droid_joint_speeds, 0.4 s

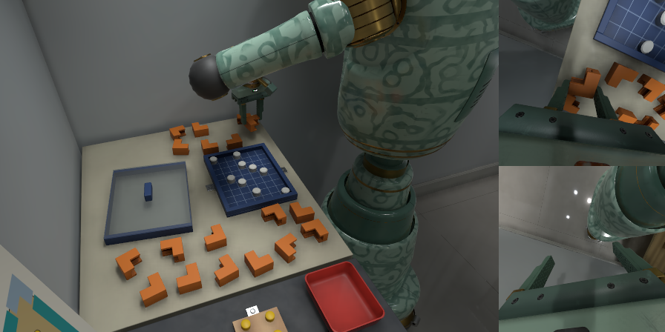R joints -9 58 -45 122 65 -89 79, 131 -283 696, -26 4 -96, 3 100 3, 110. L joints 67 38 -90 109 91 -96 80, 397 142 815, -1 -1 -100, 39 92 -2, 45. Torso joints 335. Base. Camera -202 898 1410, 48 -60 -64, -78 -63 0

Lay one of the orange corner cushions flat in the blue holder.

[0.00, 0.00, 0.00, 0.00, 0.00, 0.00, 0.00, 0.00, -0.03, 0.54, 0.07, 0.29, 0.00, 0.10, -0.40, 0.61, 0.000, 0.000, 0.000, 0.000]
